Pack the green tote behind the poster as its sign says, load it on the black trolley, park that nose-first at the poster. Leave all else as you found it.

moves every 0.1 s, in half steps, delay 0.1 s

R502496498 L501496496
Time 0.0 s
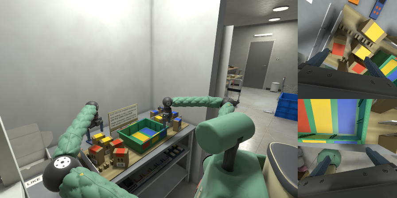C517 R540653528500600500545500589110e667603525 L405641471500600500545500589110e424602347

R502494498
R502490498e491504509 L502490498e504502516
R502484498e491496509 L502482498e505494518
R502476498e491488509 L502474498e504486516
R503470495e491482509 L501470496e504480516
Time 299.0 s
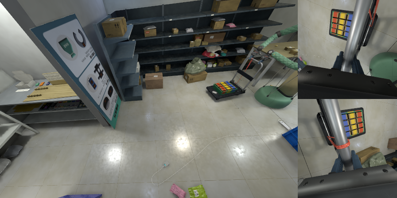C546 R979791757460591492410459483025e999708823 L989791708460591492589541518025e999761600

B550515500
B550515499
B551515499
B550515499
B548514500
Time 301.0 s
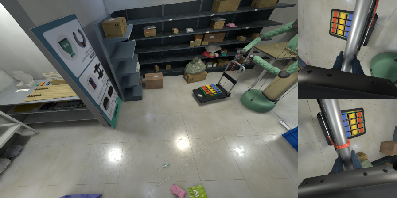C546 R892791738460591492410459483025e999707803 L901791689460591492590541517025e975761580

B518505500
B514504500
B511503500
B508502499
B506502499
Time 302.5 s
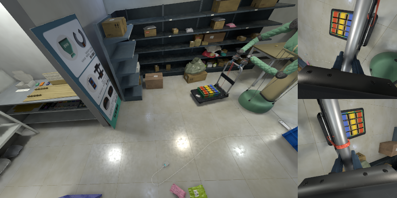C546 R882791736460591492410459483025e999708801 L892791687460591492590541517025e966761578

B516504500
B519505500
B522506500
B525507500
B528507500
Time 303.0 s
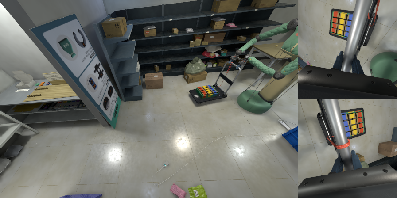C546 R873791734460591492410459483025e999708799 L882791685460591492590541517025e957761576

B530508500
B532509500
B534510500
B536510501
B538510501
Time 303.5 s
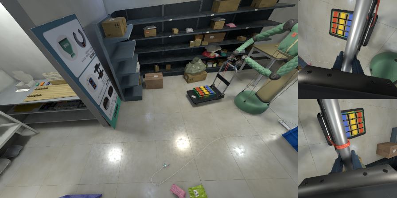C546 R856791731460591492410459483025e985708796 L865791682460591492589541517025e941761573

B541511500
B542511500
B544512500
B546512501
B547513500
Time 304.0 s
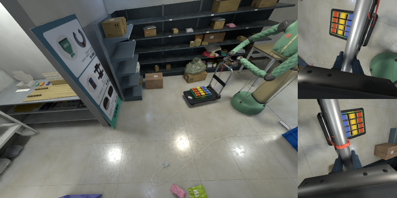C546 R834791727460591492410459483025e964708792 L844791678460591492589541517025e920761569

B548513500
B548513500
B550513501
B550514500
B551514500
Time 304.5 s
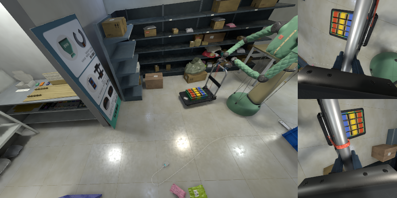C546 R809791722460591492410459483025e939708787 L818791673460591492589541517025e895761564

B550514500
B551514501
B551514501
B550513500
B549513500
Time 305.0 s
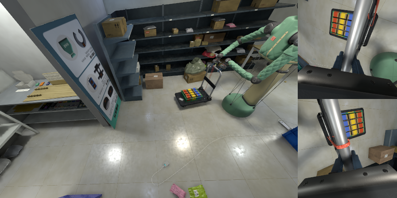C546 R782791717460591492410459484025e912708782 L791791668460591492589541517025e868761559

B549513500
B548513500
B548513500
B546513501
B545512501
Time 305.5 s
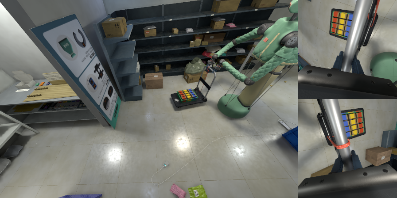C546 R754791711460591492410459484025e882707776 L763791662460591492589541517025e838761553

B543512500
B541511500
B540511500
B538510500
B537510500
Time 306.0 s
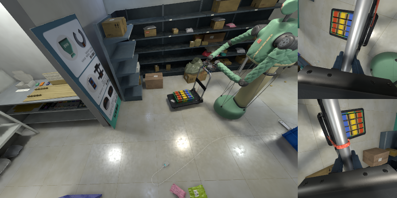C546 R735791707460591492410459484025e864707772 L744791658460591492589541517025e821761549

B534509500
B531509500
B529508500
B527507501
B523506501
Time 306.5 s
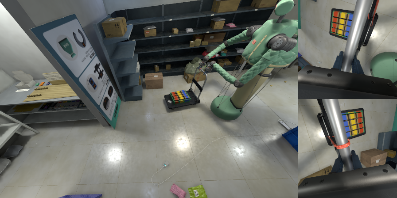C546 R718791704460591492410459484025e847707769 L727791655460591492589541517025e803761546

B521506500
B518505500
B516504500
B513504500
B510503500
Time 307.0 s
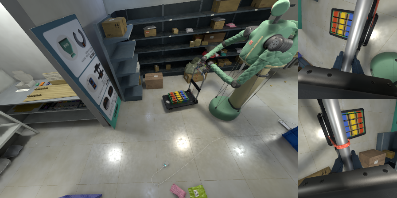C546 R708791702460591492410459484025e836707767 L717791653460591492589541517025e792761544

B507502500
B504501500
hold
hold
hold
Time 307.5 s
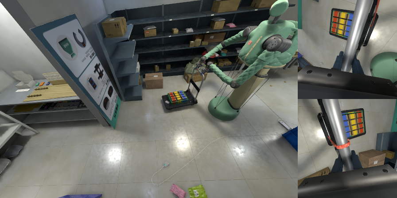C546 R705791701460591492410459484025e833707766 L714791652459591492589541517025e789761543

R501496498500500500500 L501496498500500500500
B501500500
B503501500
B506501500
B508502500
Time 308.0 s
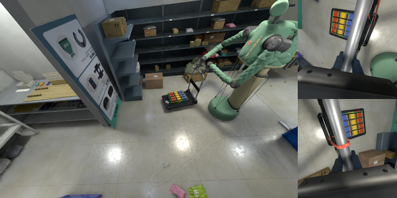C546 R705791701460591492410460484025e832707766 L714791652460591492589541517025e788761543

B511503500
B515504500
B518504500
B520504500
B522505500
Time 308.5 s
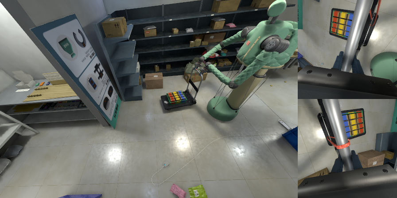C546 R697791700460591492410460484025e825708765 L706791651460591492589541517025e782761542

B526506500
B528507500
B531507500
B533508500
B536508500
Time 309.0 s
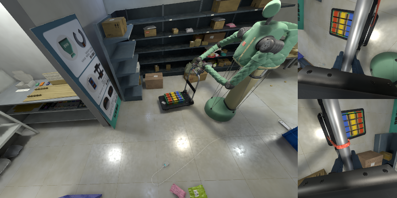C546 R681791697460591492410460484025e808708762 L690791648460591492589541517025e765761539

B537509500
B539509500
B541510500
B543510501
B544510501
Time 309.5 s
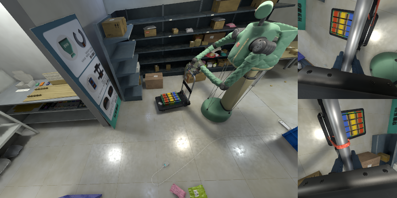C546 R661791694460591492410460484025e787707759 L670791645460591492589541518025e744761536

B545510500
B547511500
B547511500
B548512501
B550512500
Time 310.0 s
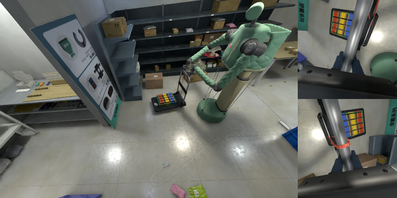C546 R639791690460591492410460483025e768707756 L648791641460591492589541518025e725761533

B549512500
B551512500
B551512501
B550511501
B550512500
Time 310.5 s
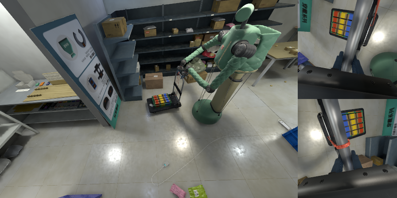C546 R609791685460591492410459483025e737707750 L619791636460591492589541518025e694761527

B551512500
B550512500
B548511500
B548511500
B547511500
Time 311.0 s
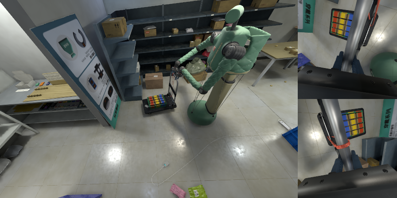C546 R586791681460591492410459483025e716707747 L596791632460591492589541518025e673761524

B546511500
B544510500
B543510501
B542510500
B539509500
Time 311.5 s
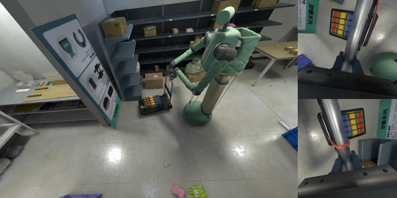C546 R560791677460591492410459482025e688707742 L571791628460591492589541519025e646761519

B538509500
B535508501
B533508500
B531507500
B528507500
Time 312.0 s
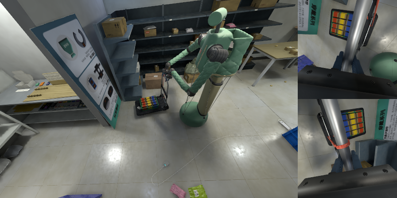C546 R544791674460591492410459482025e672707740 L554791625460591492589541519025e631761517

B526506500
B524506500
B521505500
B518504500
B515503500
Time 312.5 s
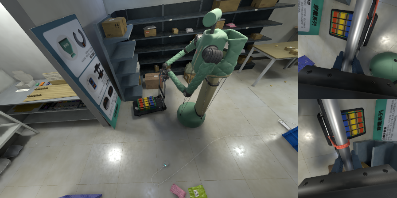C546 R531791672460591492410459482025e659707737 L542791623460591492589541519025e618761514

B512503500
B509502500
B506502500
hold
hold
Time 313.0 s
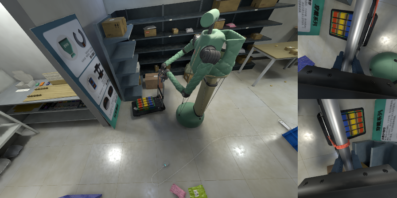C546 R526791671460591492410459482025e653707736 L536791622460591492589541519025e612761513

hold
R501496498500500500500 L501496498500500500500
hold
hold
hold
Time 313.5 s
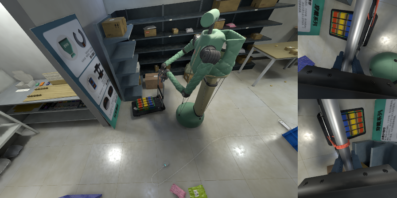C546 R526791671460591492410459482025e653707736 L537791622460591492589541519025e612761513

hold
hold
hold
hold
hold
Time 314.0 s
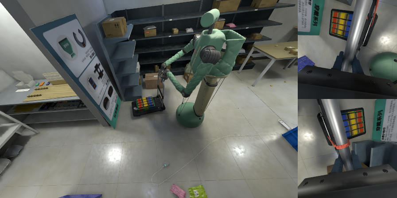C546 R526791671460591491410460482025e653707736 L537791622460591492589541519025e612761513

hold
hold
R497496495 L497496495
R489496491 L489496491
R479496485500502500500 L474496484500502500500
R466496478 L462496477500504500500
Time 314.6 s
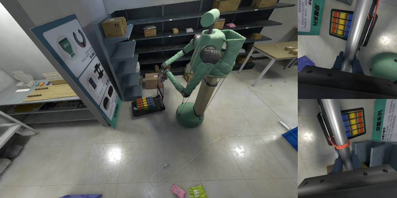C546 R525791670461592492410460482025e652708736 L535791621460591492589541519025e611761513

R454496471500504500500 L448496468
R445496466499504502500 L437496464500504500500
R441496462499506502500 L431496462499504502500
R439496464 L431496462499506502500
R439496464499506502500 L431496462
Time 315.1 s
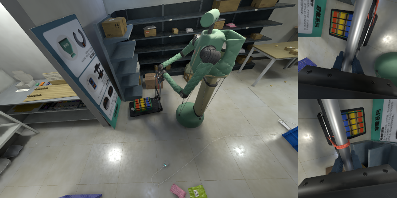C546 R510791662461592493409460486025e640719726 L518791613460591493590541516025e602759507

R438496462 L431496462500506500500
R438496465499506502500 L429496463
R438496465 L429496463500504500500
R441496468502504501500 L432496466500504500500
R441496468502504501500e445530450 L434496467500504500500
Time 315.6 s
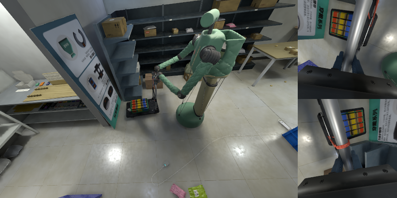C546 R495791654460592495409460489025e629726717 L502791605460591495591541512025e595756503

R444496470499504502500 L437496469500504500500
R445496473499504502500 L439496471500504500500
R448496476 L443496475499504502500
R451496478500504500500 L446496477
R454496478 L448496478502504501500
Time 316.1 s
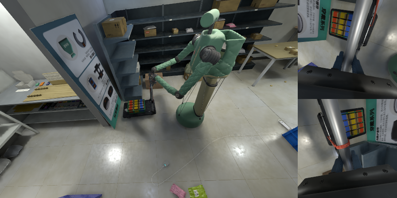C546 R481791647460592496409460493025e617731707 L486791597460591496591541509025e586752500

R455496479500504500500 L451496478
R460496480 L455496479
R461496481499502502500 L457496480499502502500
R463496483499502502500 L460496483499502502500
R467496483500502500500 L463496483500502500500
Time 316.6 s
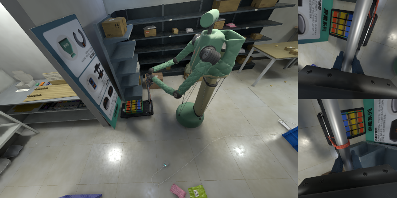C546 R470791642460592497409460495025e607733699 L473791593459591497591541506025e580748499

R469496485500502500500 L466496485500502500500
R473496486 L470496486500502500500
R474496487500502500500 L474496487500502500500
R476496488 L474496487
R479496491 L478496490500502500500
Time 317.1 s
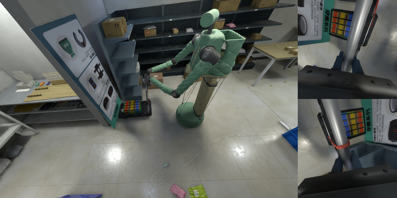C546 R462791639460592498408460497025e600733693 L464791589459591498591541504025e575745498

R482496490 L482496490
R484496492500500500500 L484496492
R488496493 L488496493
R491496495500500500500 L492496494
R494496495 L495496496500500500500
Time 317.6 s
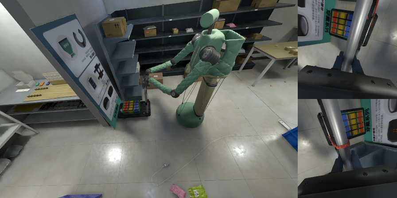C546 R458791637460592499408460498025e596733690 L459791587459591499591541503025e572743498

R495496496 L495496496
R495496496 L497496497
R497496497 L500496497
hold
hold
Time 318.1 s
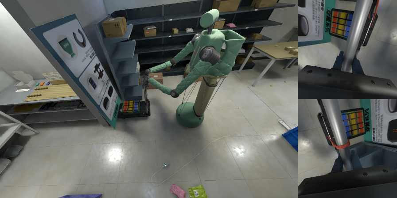C546 R457791637460592499408460498025e594733689 L458791587459591499591541503025e571742498

hold
hold
hold
hold
hold
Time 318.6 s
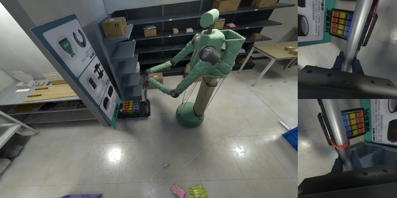C546 R457791637460592499408460498025e594733689 L458791587459591499591541503025e571742498

hold
hold
hold
hold
hold
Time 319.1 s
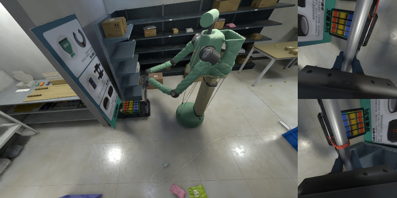C546 R457791637460592499408460498025e595733689 L458791587459591499591541503025e571742498

hold
hold
hold
R501496498
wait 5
R501496498
hold
R501496498500500500540 L501496498500502500540
R501496498500500500540 L501496498500502500540
R501496498500500500540 L501496498500500500540
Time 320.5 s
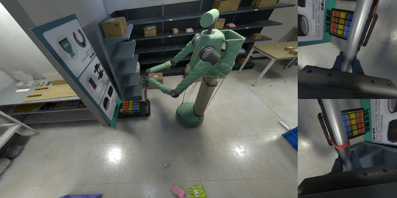C546 R457791637460592498408460498025e595733689 L458791587459591499591541503025e571742498

R501496498500500500529 L501496498500500500523
hold
hold
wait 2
R504496498
R507486498 L507488498
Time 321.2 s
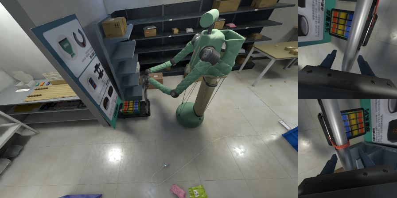C546 R457791637460592498408460498066e595733689 L458790587459591499591541503066e571742498

R511472499502500501500 L514472499
R520450501 L524448499
R531430500 L533428498
R548420498 L548420498
R562428496 L562428496
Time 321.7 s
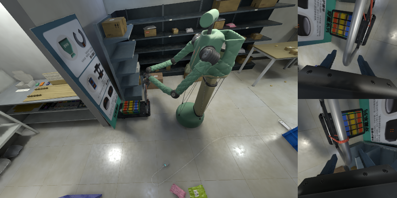C546 R461780637459591499409459498066e597731693 L463779587459591499591541503066e572743496

R583446493 L582446494
R600462491500500500540 L600464491500500500540
R611474490500500500540 L613476491500500500540
R611478490500500500540 L611478490500500500540
R610480492498500499537e566500533 L610480492500500500540
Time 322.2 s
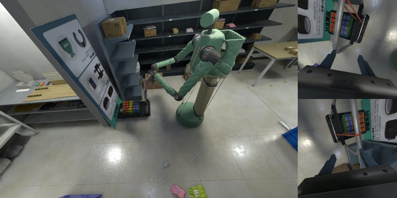C546 R488768636459591499409459498094e614729707 L490768586459591499591541503089e584749487

R604480492e563500528 L606482491500500500522
R584484491e549498522 L586486493
R562488494 L562490494
R531494494 L531494497
R513498497
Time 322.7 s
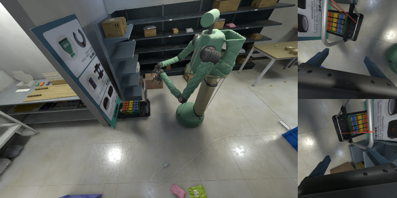C546 R507765635459591498409459498110e627729714 L509765585459591499591541503110e593753482

hold
L503498497
hold
hold
hold
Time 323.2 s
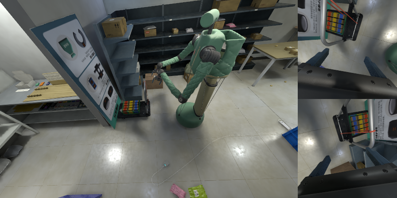C546 R507765635460591498409460498110e627728714 L509765585459591499591541503110e593753482

R503496497 L503496497
hold
R503496497
hold
hold
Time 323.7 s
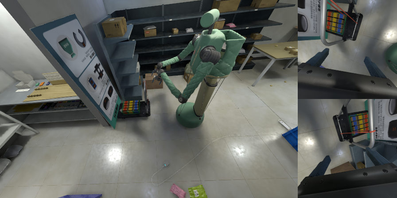C546 R507765634460591498409460498110e627728714 L509765585459591499591541503110e593753482

hold
hold
hold
hold
hold
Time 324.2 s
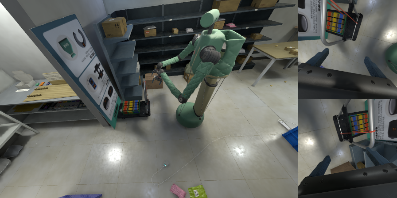C546 R507765634460591498409460498110e627728714 L509765584459591499591541503110e593753482

done
